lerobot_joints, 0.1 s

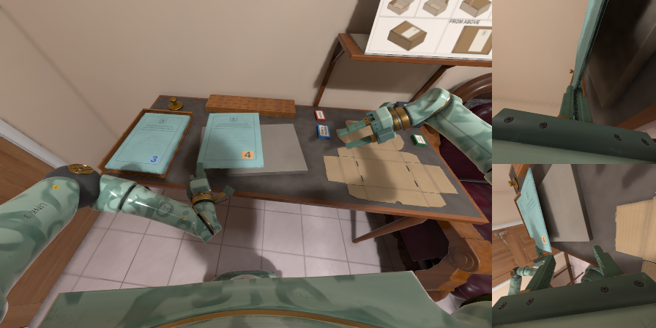R joints 55 61 -45 71 -92 97 -25, 524 -364 169, 11 74 -67, -6 -67 -74, 70. L joints 70 23 -124 108 29 -142 -92, 486 140 95, 98 19 -9, -9 -1 -100, 4. Torso joints 307. Base. Head -3 54. Camera 151 -4 572, 58 -3 -81, -5 -100 0
{"right_j1.pos": 55.5, "right_j2.pos": 60.6, "right_j3.pos": -45.4, "right_j4.pos": 71.1, "right_j5.pos": -91.9, "right_j6.pos": 96.8, "right_j7.pos": -25.0, "right_grip.pos": 64, "left_j1.pos": 70.0, "left_j2.pos": 22.9, "left_j3.pos": -123.8, "left_j4.pos": 107.9, "left_j5.pos": 29.3, "left_j6.pos": -142.2, "left_j7.pos": -91.8, "left_grip.pos": 4, "t1.pos": 306.6, "forward.pos": 0.0, "left.pos": 0.0, "turn_left.pos": 0.0, "pan.pos": -2.9, "tilt.pos": 54.4}

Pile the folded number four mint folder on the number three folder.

{"right_j1.pos": 55.5, "right_j2.pos": 60.6, "right_j3.pos": -45.4, "right_j4.pos": 71.1, "right_j5.pos": -92.0, "right_j6.pos": 96.8, "right_j7.pos": -25.0, "right_grip.pos": 64, "left_j1.pos": 73.0, "left_j2.pos": 30.1, "left_j3.pos": -127.3, "left_j4.pos": 110.7, "left_j5.pos": 21.3, "left_j6.pos": -134.2, "left_j7.pos": -94.5, "left_grip.pos": 0, "t1.pos": 306.6, "forward.pos": 0.0, "left.pos": 0.0, "turn_left.pos": 0.0, "pan.pos": -3.1, "tilt.pos": 54.3}
